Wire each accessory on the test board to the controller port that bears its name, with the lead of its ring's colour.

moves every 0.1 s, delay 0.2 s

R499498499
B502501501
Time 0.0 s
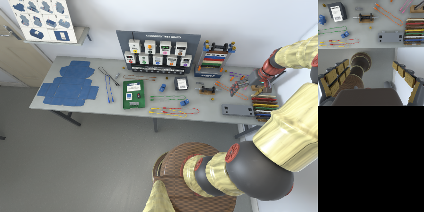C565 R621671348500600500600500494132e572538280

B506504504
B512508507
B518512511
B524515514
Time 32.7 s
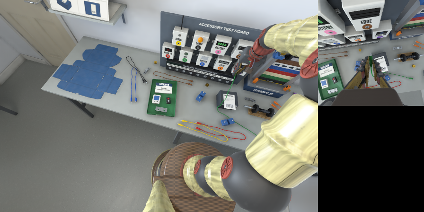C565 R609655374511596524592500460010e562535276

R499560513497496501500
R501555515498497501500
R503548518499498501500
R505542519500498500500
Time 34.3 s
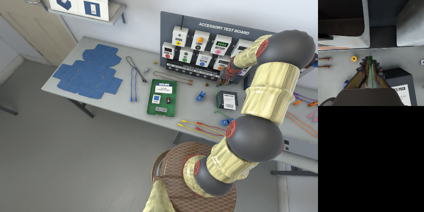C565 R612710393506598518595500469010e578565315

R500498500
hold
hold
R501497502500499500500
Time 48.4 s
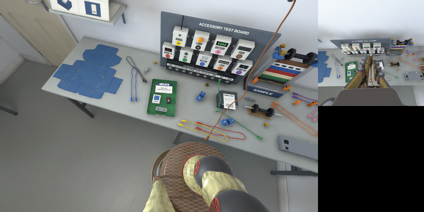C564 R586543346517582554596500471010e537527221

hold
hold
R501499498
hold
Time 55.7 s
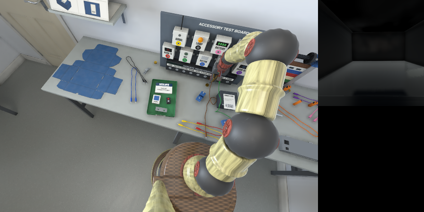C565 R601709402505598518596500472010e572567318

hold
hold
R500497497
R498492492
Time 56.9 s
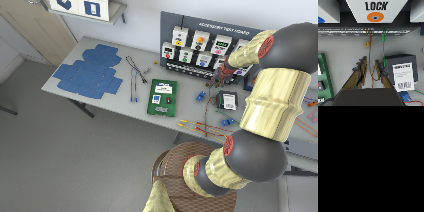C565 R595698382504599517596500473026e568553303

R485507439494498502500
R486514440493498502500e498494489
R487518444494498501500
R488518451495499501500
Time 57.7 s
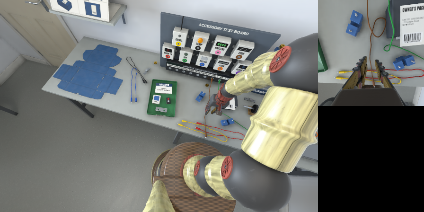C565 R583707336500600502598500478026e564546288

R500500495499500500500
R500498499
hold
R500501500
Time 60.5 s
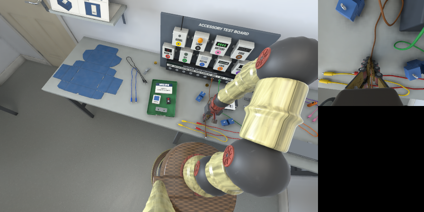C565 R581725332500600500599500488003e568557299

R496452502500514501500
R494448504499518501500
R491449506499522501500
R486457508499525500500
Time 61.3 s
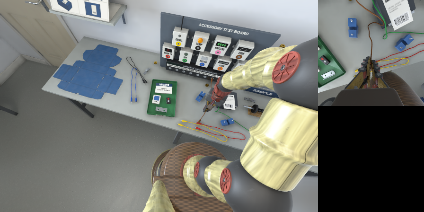C565 R574693336501600500579499439003e557539278

R477496509501527501500
R477500509500527500500
R479503509500527501500
R484508509500527501500
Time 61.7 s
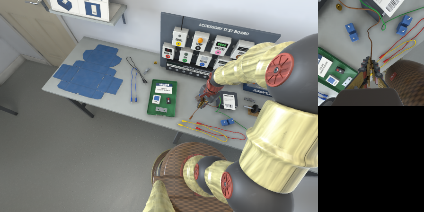C565 R565690340500600500554500416003e553538278

R492515509501525501500
R508526509501519500500
R524536507501512500500
R535541506
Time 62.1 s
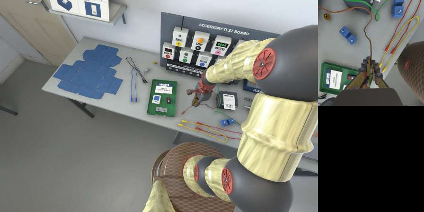C565 R559695345500600500516500401003e552540283

R539540504501502500500
R538537503
R535534502
R529526502
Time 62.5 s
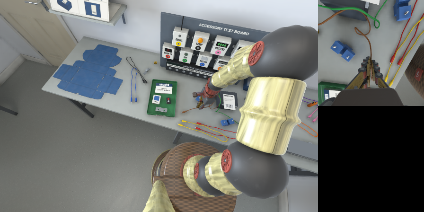C565 R572713347499600499507500400003e559550297

R521518501
R511509500
R504502499500500499500
hold
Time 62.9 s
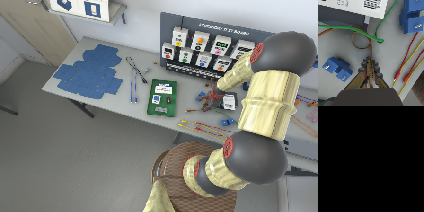C565 R582723348499600500508500400003e568559305

hold
R500499500500500500519
R500499500
hold
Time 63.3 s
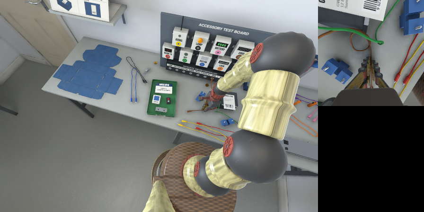C565 R583723348500600500507500400003e568560306

hold
hold
hold
hold
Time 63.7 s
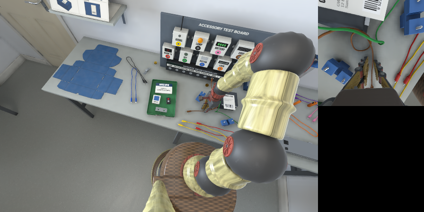C565 R583724348500600500507500400017e568560306

R500493499
R500484499
R500473499
R500465499
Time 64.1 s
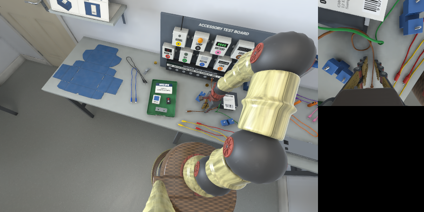C565 R583722348500600500507500400022e568559305

R500460499
R500459500
R500465500
R500474500
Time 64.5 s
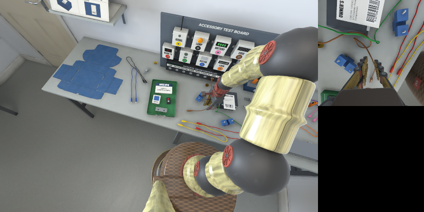C565 R583708348500600500507500400022e565551297

R500484499
hold
hold
hold
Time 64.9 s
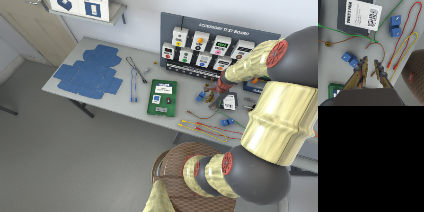C565 R583698349500600500507500400022e563545290

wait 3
R500499498
hold
hold
R500498499500499500500
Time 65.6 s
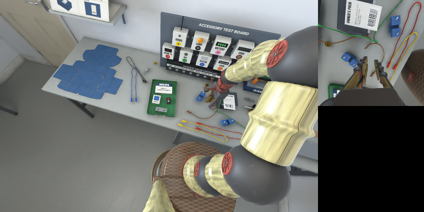C565 R583699348500600500507500400022e563545290

R497498498500496500500
R494497496500491500500
R490497493501486499500
R488497492501481498500
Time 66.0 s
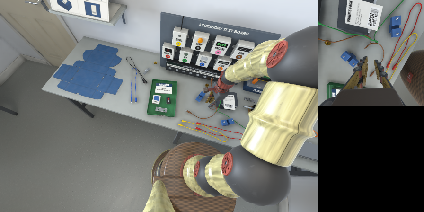C565 R583699348500600500510500400022e562545290

R485496491501477498500
R484496490501475499500
R483496490501474499500
R483497489501474499500
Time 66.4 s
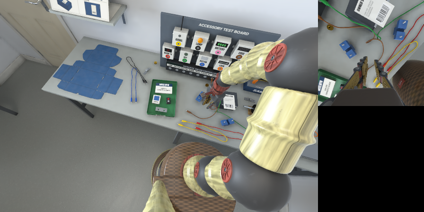C565 R577698345502600501539500408022e559543287

R483498490501474499500
R484499489501474499500
R484499490501474499500
R484499490501474499500
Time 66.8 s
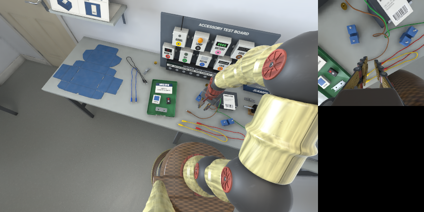C565 R570697341504600504570500429022e556541282

R483500490502474500500
R484500490502474500500
R484501489502474500500
R484501490502474500500
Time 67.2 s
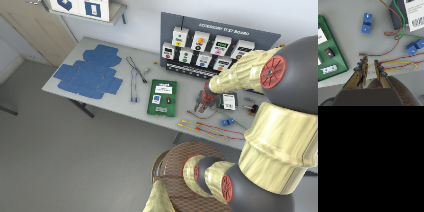C565 R563697337503600507592500460022e553540278

R484502490502474500500
R484502490502474500500
R484503490502474501500
R484504490501473501500
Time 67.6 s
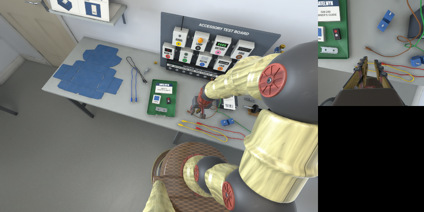C565 R556698334501599511600499497022e550539275

R484504490502473501500
R484505490502474501500
R484505490502474502500
R485505490501473502500
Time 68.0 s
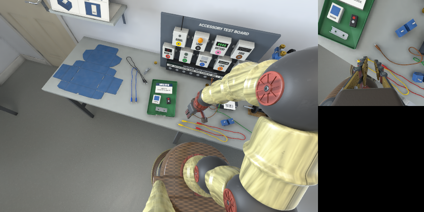C565 R549701330496599512594499535022e549540273

R485505490501473502500
R484506491502474502500
R484507490502474502500
R485506490502474502500
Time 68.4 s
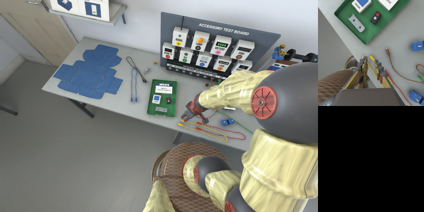C565 R542704326490599511574500567022e548543269

R487505491501476502500
R489505492501479502500
R491504494501484501500
R494502495500489501500
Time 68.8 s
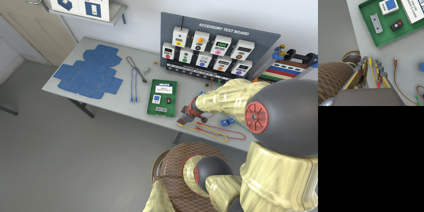C564 R536707323484598508546500589022e547547266

R497500498500495501500
R500499499
hold
hold
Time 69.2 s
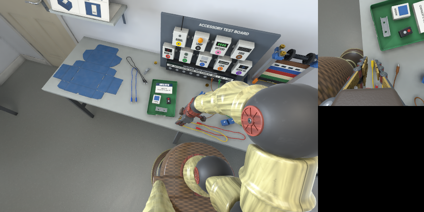C564 R533708322482598506534500594022e547549266

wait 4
R502498499
hold
hold
hold
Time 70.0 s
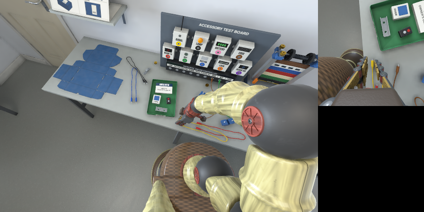C564 R533708322482598506534500594022e547549266

R505505499
R509512498
R514519497500501500500
R516522497500502500500
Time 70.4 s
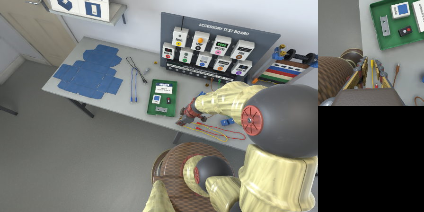C564 R535710322482598506534500594022e547550266

R513523497
R508521498
R504518499
R501514499
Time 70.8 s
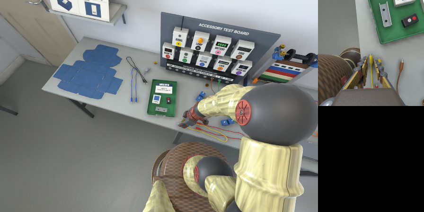C564 R540719321482598506536501593022e549556271

R500507499
R501502499
hold
hold
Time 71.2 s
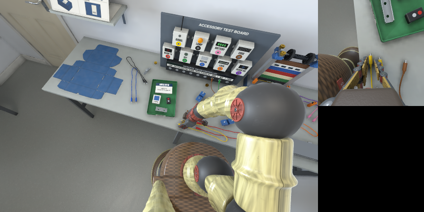C564 R540724321482598506536501593022e550561274

R501502499501500500478
hold
hold
hold
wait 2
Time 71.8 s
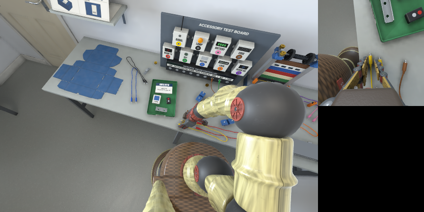C564 R541724321482598506536501593021e550560275

R502502502502500500500
R501501501
hold
hold
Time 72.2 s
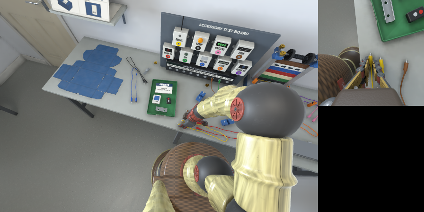C564 R540724321482598506536501593011e550561275

hold
hold
R501490502
R501477502
R501460500501501500500
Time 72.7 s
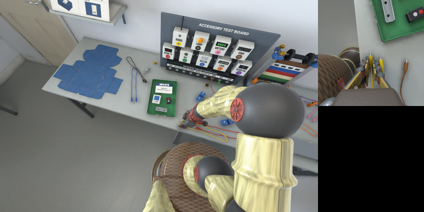C564 R540724320482598506536501593010e550561275

R501448499500503501500
R501438501500506501500
R501432503499509502500
R502430503499510502500
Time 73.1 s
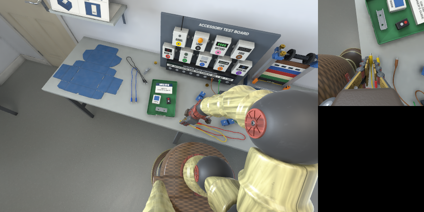C564 R540707321482598509539499592010e549551264

R502430504500511502500
R502429505500512502500
R502429507500512502500
R503430510500511502500
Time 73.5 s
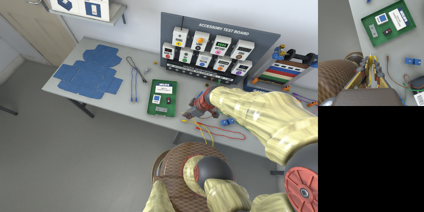C564 R541678323481597513552499585010e547539243

R503431513501512503500
R504431515502512503500
R505431517502512503500
R505432520502512503500
